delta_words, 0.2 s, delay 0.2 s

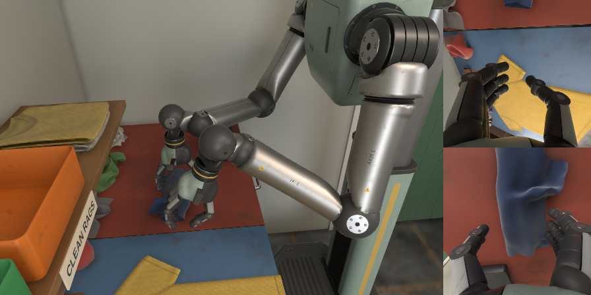R -150 659 820, 0 100 0, -100 0 2, 103, tips 0 -61 145, 23 59 147, 0 59 147, -23 59 147. L -106 578 575, -37 93 -2, 93 37 -1, 29, tips 0 24 145, 23 -23 147, 0 -23 147, -23 -23 147. Base. Camera 1511, -1 54 84, 100 3 0

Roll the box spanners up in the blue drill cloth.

R right 1 down 13 tipaway 0 close 10t500509501i500495501m500495501r500494501 L open 1t500500500i500500500m500500500r500500500 B500500500
